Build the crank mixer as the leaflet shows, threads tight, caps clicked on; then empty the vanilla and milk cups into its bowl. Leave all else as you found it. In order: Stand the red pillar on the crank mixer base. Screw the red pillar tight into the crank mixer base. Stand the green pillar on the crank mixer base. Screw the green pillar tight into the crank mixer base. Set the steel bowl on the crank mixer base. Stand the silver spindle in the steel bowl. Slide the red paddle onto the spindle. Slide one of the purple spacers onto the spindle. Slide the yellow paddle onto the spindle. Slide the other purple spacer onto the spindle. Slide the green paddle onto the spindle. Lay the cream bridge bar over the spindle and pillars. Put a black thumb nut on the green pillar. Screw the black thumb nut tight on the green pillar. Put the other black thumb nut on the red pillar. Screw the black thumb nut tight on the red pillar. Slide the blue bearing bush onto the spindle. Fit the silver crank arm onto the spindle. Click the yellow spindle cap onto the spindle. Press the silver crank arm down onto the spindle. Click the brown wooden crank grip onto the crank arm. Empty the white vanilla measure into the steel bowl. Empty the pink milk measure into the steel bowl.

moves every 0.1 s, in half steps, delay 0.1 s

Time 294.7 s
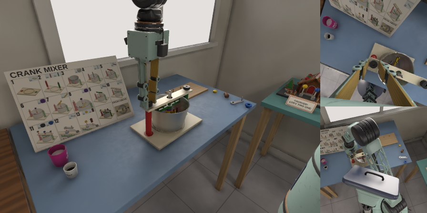C531 R495578398499600500546501589041e553395368

R500500500500420500500
R500500500500418500500
R500500500500418500500
R500500500500418500500
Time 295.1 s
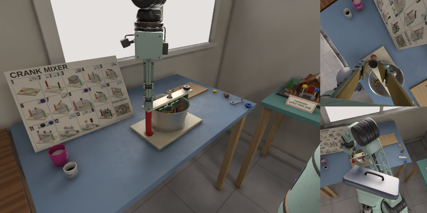C531 R495578398499600500480500598041e553395369

R500500500500420500500
R500500500503420501500
R500500500503418501500
R500500500500420500500
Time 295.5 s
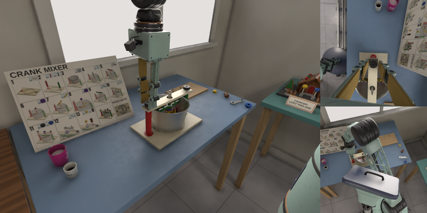C531 R495579398499600500433499574041e553395368

R501502502500420500500
R500500500500418500500
R500498500500418500500
R500500500502420499500
